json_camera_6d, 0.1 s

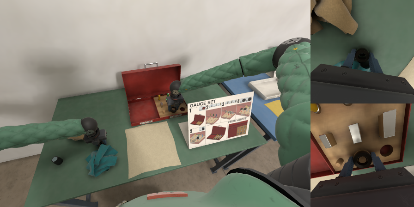R 133 39 952, 1 66 76, 97 -19 16, 52. L -341 250 814, 0 65 76, 97 -18 16, 39. Base. Head -14 49. Camera 794, 0 -65 -76
{"right": {"position": [0.133, 0.039, 0.952], "rotation": [-0.247, -0.731, 0.636, 0.969, -0.190, 0.157], "gripper": 0.052}, "left": {"position": [-0.341, 0.250, 0.814], "rotation": [-0.245, -0.735, 0.632, 0.969, -0.184, 0.163], "gripper": 0.039}, "base": [0.000, 0.000, 0.000], "head": [-0.249, 0.849]}

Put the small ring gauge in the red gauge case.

{"right": {"position": [0.133, 0.040, 0.954], "rotation": [-0.247, -0.731, 0.636, 0.969, -0.190, 0.157], "gripper": 0.046}, "left": {"position": [-0.341, 0.250, 0.814], "rotation": [-0.245, -0.735, 0.632, 0.970, -0.183, 0.163], "gripper": 0.033}, "base": [0.000, 0.000, 0.000], "head": [-0.249, 0.849]}
